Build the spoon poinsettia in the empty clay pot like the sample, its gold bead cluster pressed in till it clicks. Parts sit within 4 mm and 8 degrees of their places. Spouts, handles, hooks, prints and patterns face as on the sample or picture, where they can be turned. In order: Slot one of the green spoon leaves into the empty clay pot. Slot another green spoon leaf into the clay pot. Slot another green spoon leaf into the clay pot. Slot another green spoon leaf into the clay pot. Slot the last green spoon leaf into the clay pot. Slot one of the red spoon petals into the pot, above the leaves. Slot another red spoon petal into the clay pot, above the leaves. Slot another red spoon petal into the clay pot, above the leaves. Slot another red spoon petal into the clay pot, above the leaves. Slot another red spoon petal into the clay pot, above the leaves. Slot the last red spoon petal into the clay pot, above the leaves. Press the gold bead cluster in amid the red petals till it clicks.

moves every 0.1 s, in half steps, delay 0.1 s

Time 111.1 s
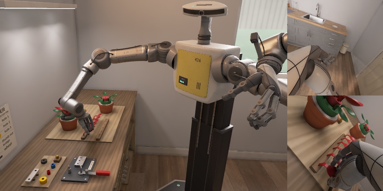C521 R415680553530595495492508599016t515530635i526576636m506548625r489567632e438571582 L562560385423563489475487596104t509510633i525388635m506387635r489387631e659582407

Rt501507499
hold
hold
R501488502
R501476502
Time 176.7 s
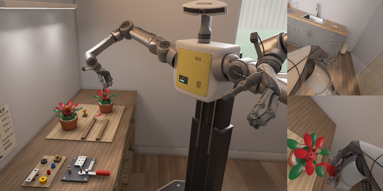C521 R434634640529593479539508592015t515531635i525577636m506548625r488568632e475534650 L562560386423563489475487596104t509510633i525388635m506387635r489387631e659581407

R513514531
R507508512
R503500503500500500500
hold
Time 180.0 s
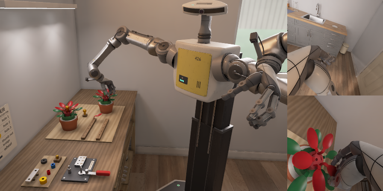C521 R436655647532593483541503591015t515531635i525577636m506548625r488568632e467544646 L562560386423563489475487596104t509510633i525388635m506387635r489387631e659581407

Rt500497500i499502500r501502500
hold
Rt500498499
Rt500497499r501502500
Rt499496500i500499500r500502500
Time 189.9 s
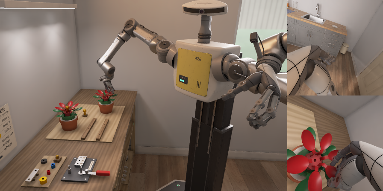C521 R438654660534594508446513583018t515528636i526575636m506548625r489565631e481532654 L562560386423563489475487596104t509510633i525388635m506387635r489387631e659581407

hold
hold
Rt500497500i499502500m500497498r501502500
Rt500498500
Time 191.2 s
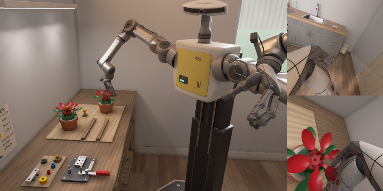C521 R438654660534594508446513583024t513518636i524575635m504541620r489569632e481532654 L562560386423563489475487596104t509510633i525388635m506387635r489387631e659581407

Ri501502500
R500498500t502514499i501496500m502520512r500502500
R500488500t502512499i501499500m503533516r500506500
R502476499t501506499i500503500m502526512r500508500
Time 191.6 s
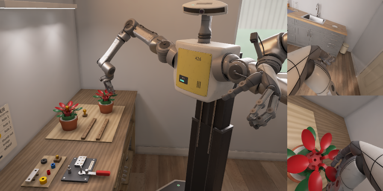C521 R438654660534594508446513583026t513518635i525574635m505545623r489570632e481532654 L562560386423563489475487596104t509510633i525388635m506387635r489387631e659581407

R502466499i500504500m500520505
R497462497499502503500m499511502
R477462486498502505500m499506501
R456466472497504510500m500501500
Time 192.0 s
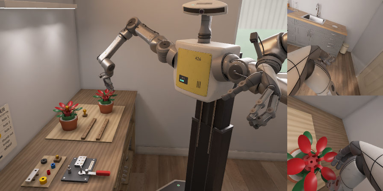C521 R438648659533594507446512584037t514524634i525577635m507577635r489578632e486530656 L562560386423563489475487596104t509510633i525388635m506387635r489387631e659581407

R438478458498504512500
R424490451498506512500
R415498446497506514500
R415506444496506517500
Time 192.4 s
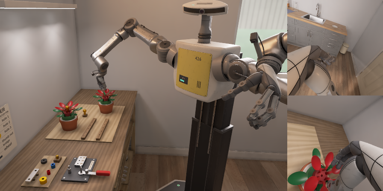C521 R425643651527596505448510585038t514524634i525577635m507578635r489578632e481531654 L562560386423563489475487596104t509510633i525388635m506387635r489387631e659581407

R417516445498506516500
R420524446498506516500e435532451
R424540451499506518500e434534445
R430552455499506518500
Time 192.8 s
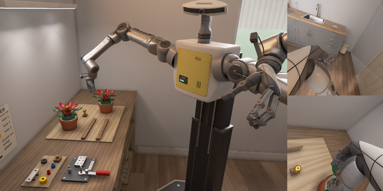C521 R406647639516599502452506587038t514524634i525577635m507578635r489578632e468537646 L562560386423563489475487596104t509510633i525388635m506387635r489387631e659581407

R446570464498506516500
R462580475498506516500
R479578487499504513500
R493570494500502511500
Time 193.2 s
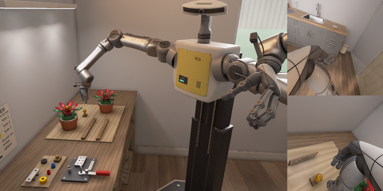C521 R392661631505600500455502590038t514524634i525577635m507578635r489578632e456548634 L562560386423563489475487596104t509510633i525388635m506387635r489387631e659581407

R499552498
R502532499500500504500
R503514501
hold
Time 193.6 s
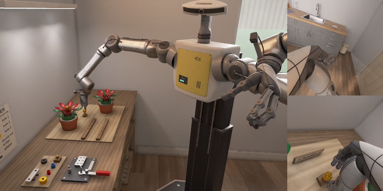C521 R390673630500600500456500590038t514524634i525577635m507578635r489578632e452555630 L562560386423563489475487596104t509510633i525388635m506387635r489387631e659581407

hold
hold
R503508501
R503520501
R503524501
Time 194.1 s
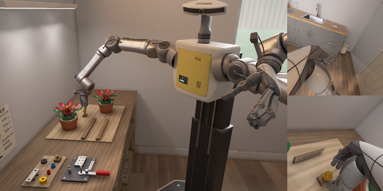C521 R391674630500600500456500590038t514524634i525577635m507578635r489578632e452556629 L562560386423563489475487596104t509510633i525388635m506387635r489387631e659581407

R501520502
R503518501
R503514501
R502506499
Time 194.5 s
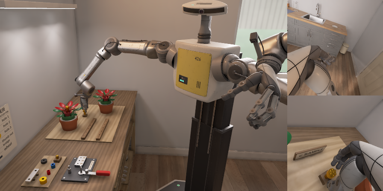C521 R391679630500600500456500590038t514524634i525577635m507578635r489578632e451560628 L562560386423563489475487596104t509510633i525388635m506387635r489387631e659581407

hold
hold
hold
Rt503516500i500489500m500487500r500486500
Rt503517500r499479493
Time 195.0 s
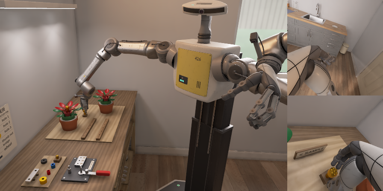C521 R391680630500600500456500590038t514524634i525577635m507578635r489578632e451561627 L562560386423563489475487596104t509510633i525388635m506387635r489387631e659581407

Ri499489500m500488500r499479492
Rt502509499i499492499m500492499r500481490
Rt503515498i498488498m499487497r501483488
Rt504522495i498485496m499485495r502484487
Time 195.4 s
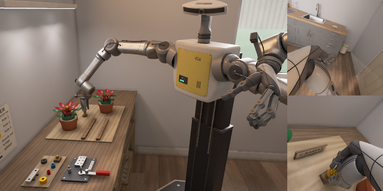C521 R391680630500600500456500590018t516534636i525568636m507567637r488553624e451561627 L562560386423563489475487596104t509510633i525388635m506387635r489387631e659581407

Rt505528492i498483495r502485486
Rt506533488i498482493r502487485
Rt507534487i497481492r501491486
hold
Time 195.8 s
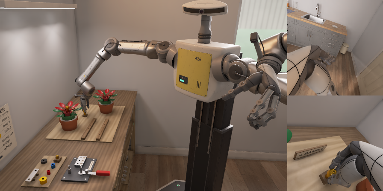C521 R391680630500600500456500590015t516534637i526565636m506565637r490532605e451561627 L562560386423563489475487596104t509510633i525388635m506387635r489387631e659581407

hold
hold
R503488501
R503474501
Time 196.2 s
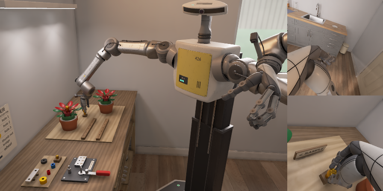C521 R391680630500600500456500590015t516534636i526566636m506565637r491528597e451561627 L562560386423563489475487596104t509510633i525388635m506387635r489387631e659581407

R501458502
R503446501
R505430502
R510416504
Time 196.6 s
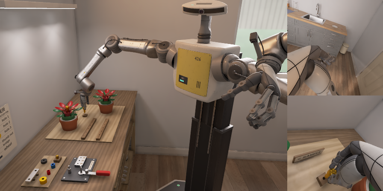C521 R391674630500600500456500590015t516534636i526566636m506565637r491528597e453555630 L562560386423563489475487596104t509510633i525388635m506387635r489387631e659581407

R518402512
R527394519
R541396527
R556404536
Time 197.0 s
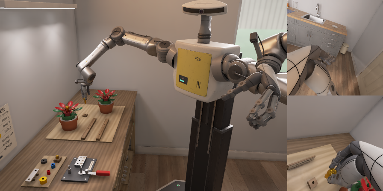C521 R393655632499600500456500590015t516534636i526566636m506565637r491528597e461542640 L562560386423563489475487596104t509510633i525388635m506387635r489387631e659581407

R570424545
R582444553
R589468559
R591488560e580476543
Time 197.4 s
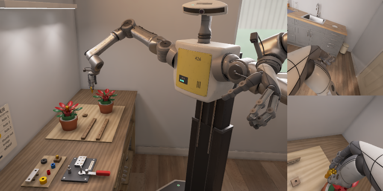C521 R406637640499600500456499590015t516534636i526566636m506565637r491528597e479532652 L562560386423563489475487596104t509510633i525388635m506387635r489387631e659581407

R582508553e566486534
R567520544
R544526528
R521526513
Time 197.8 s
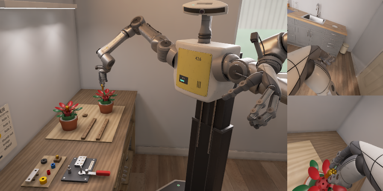C521 R425636652499600500456500590015t516534636i526566636m506565637r491528597e493527659 L563560386423563489475487596104t509510633i525388635m506387635r489387631e659581407

R506516504
hold
hold
R505498502
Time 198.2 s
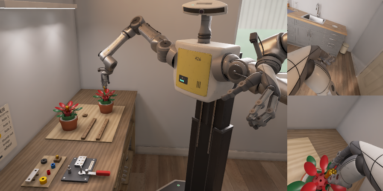C521 R427640654500600500456500590015t516534636i526566636m506565637r491528597e492528659 L562560386424563489475487596104t509510633i525388635m506387635r489387631e659581407

hold
hold
R501512502498502496500
R499524503496502495500
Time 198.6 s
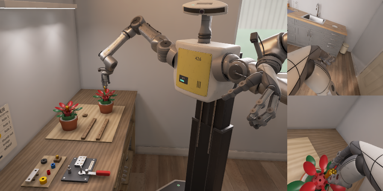C521 R428640654500600500456500590015t516534636i526566636m506565637r491528597e493528659 L562560386423563489475487596104t509510633i525388635m506387635r489387631e659581407

R497532503496502495500
R499532503
R503526503499500498500
R503520501
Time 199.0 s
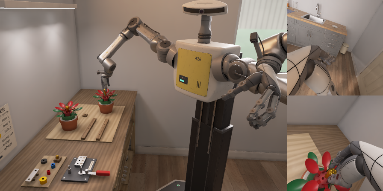C521 R427647654503600498458504591015t516534636i526566636m506565637r491528597e487529657 L562560386423563489475487596104t509510633i525388635m506387635r489387631e659581407

R503516501
R503514501
R503512501
R502512499
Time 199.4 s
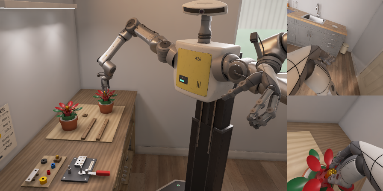C521 R427651655503600497458504590015t516534636i526566636m506565637r491528597e484531656 L562560386423563489475487596104t509510633i525388635m506387635r489387631e659581407

hold
hold
R503498501
hold
hold
